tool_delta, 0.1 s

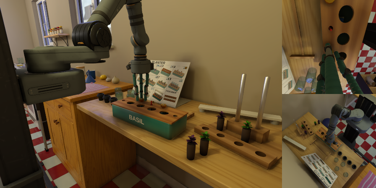R -4 265 839, 0 100 1, -1 1 -100, 34. Base. Camera 370, -1 28 96, 100 2 0

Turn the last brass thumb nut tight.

R500500500500500460485 B500500500
